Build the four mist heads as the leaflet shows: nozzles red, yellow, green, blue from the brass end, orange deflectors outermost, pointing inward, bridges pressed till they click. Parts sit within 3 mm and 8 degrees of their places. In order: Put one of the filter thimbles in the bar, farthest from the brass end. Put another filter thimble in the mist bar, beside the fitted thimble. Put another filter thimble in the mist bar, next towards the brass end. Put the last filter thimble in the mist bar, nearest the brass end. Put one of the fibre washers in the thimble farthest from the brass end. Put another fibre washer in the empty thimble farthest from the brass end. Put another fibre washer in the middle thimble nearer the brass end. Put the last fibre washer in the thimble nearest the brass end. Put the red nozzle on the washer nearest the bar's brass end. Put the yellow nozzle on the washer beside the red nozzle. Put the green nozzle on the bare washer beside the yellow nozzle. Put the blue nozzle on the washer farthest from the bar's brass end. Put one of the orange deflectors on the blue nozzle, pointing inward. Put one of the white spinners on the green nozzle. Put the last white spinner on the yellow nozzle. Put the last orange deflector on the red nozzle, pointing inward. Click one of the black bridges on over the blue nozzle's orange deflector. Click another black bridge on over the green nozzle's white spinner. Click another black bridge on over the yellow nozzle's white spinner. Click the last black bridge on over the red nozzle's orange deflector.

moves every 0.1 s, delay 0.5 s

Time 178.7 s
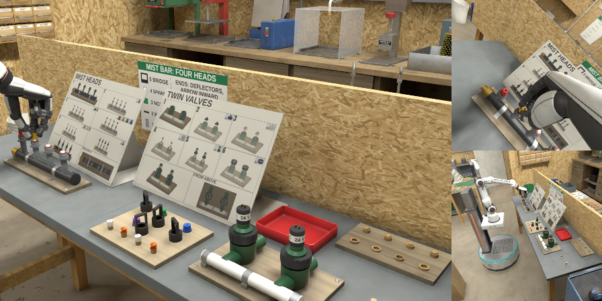C520 R351611600506600503544495590007t522552677i535579678m509581678r485559584l469558576e294519477

Rt501504499i499498500m500498499
Rt500499500i500499500m500499500
Ri500501500m500501500
Rt500498500i500502499m500502500
R500500499t500498500i500503500m500503500
Rt500497500i500503500m500504500
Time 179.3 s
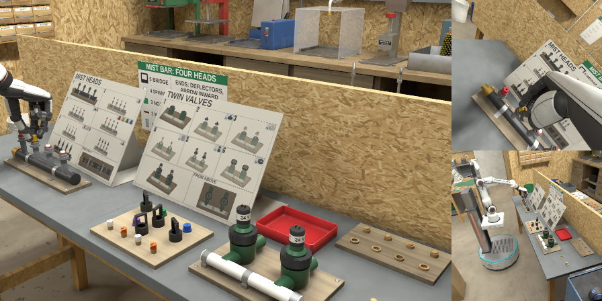C520 R350612600506600503544495590007t522552677i535579678m509581678r485559584l469558576e294519477

Rt500496500i500506500m500505500r500499503l500499502
Ri499505500m500503500r501497505l500500504
Rt500499500l501498507
Rr500498504l501498504
Rr500500503l501498504
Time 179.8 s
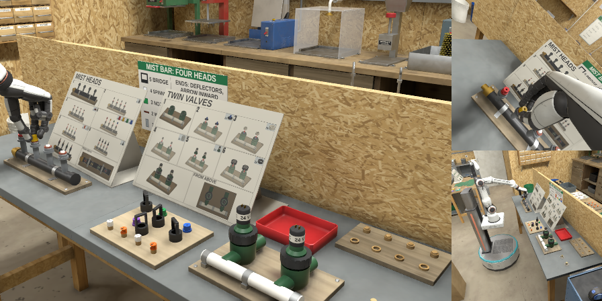C520 R350612600506600503544495590012t522549677i535581678m509583678r485559584l469558576e294519477

Rr500500503
hold
Rr500501502
Rr499501502
R500494499
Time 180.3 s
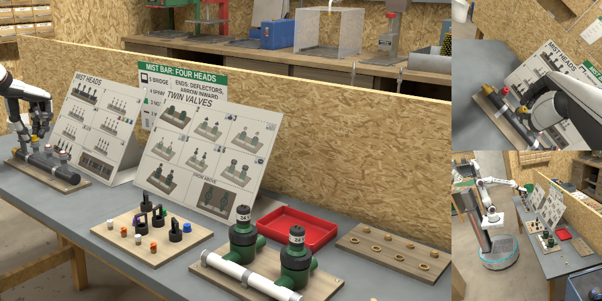C520 R350612600506600503544495590020t522546677i534587678m509587678r486556590l469556582e294519477

R500486499
R510482493
R526486481500501500500
R539491471500503500500
R544496467500506501500
R546498466500508501500
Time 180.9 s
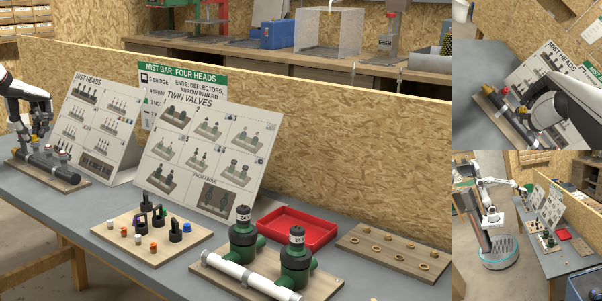C520 R350610600506600503544495590020t522546677i534587678m509587678r486557594l470555584e294520476

R546500467500509500500
R545501467499510499500
R546502466499511500500
R545503467499510500500
R546503466499510499500
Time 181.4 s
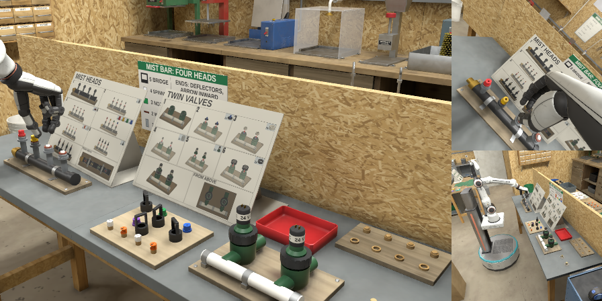C520 R367605588505600503549495587020t522546677i534587678m509587678r486557594l469555584e289520475

R545503467499510499500
R546504466499511500500
R546505466499511500500
R545505467499510499500
R545505467499510499500
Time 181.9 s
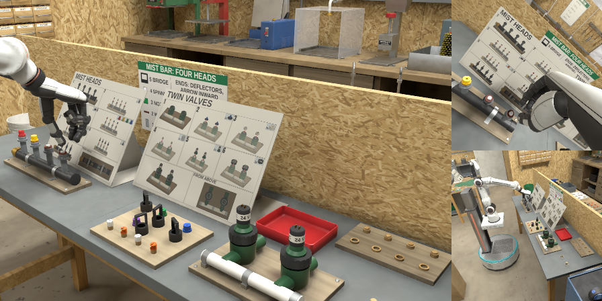C520 R391606570504600503564495577020t522546677i534587678m509587678r486557594l469555584e290519481

R544506467499510500500
R545507467500510499500
R545507467500510499500
R544508467499510499500
R545509467499510499500
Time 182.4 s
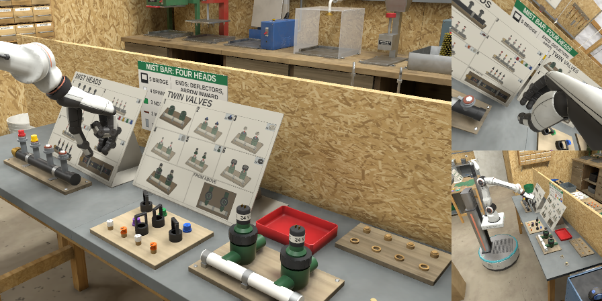C520 R416608552503600503577496563020t522546677i534587678m509587678r486557594l469555584e300519487

R543511469499509499500
R540513471499506499500
R534514475499504499500
R525514481
R515512489
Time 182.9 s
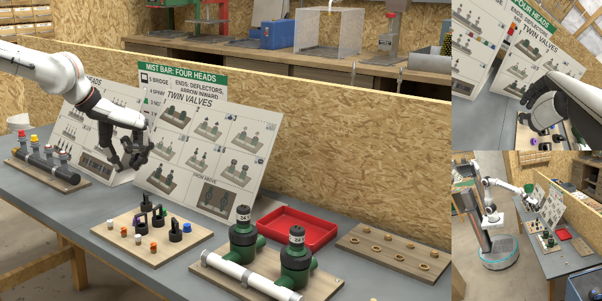C520 R440612533502600503588497548020t522546677i534587678m509587678r486557594l469555584e317521490

R506508496
R501504499
hold
hold
R499499500
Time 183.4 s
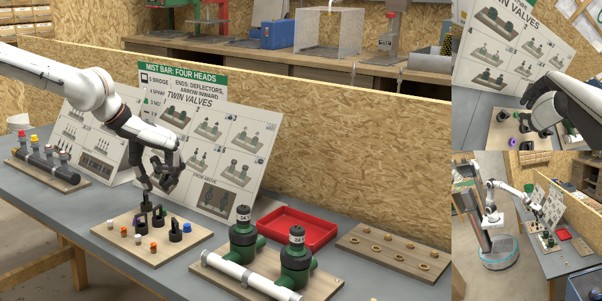C520 R458619520501600502591498541020t522546677i534587678m509587678r486557594l469555584e331525490

hold
hold
hold
R498499501
hold
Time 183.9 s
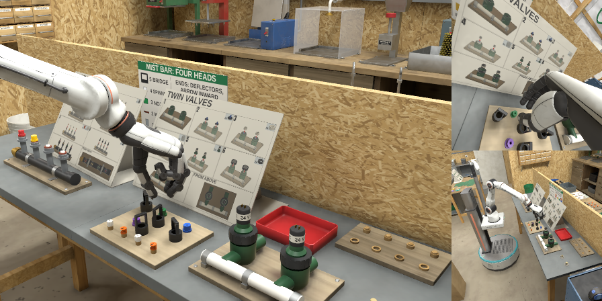C520 R459621519502600502591497541020t522546677i534587678m509587678r486557594l469555584e331525490

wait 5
R498511502
R497523503
R497527502
R498523501
R499516500
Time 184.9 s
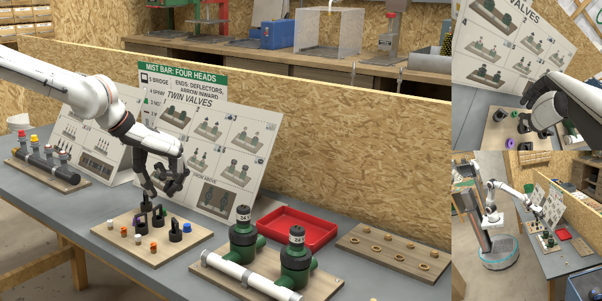C520 R459621520502600502591497541020t522546677i534587678m509587678r486557594l469555584e331525490

R499510500
hold
R499500500
Rt500504500i500496500m500496500
Rt500506500i500494500m500494500
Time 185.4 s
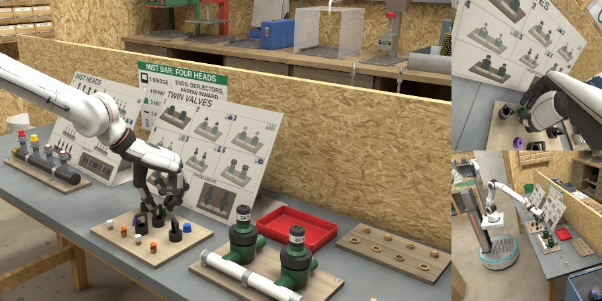C520 R458633521502600501591497541020t522546677i534587678m509587678r486557594l469555584e335527490

Rt500507500i500494500m500494500
Rt500506499i500494499m500494499
Rt500501499i500493499m500499499
Rt500505498i499498499m500497498r500500499
Rt500508498i499499499r500500496l501501497
Rl501501496
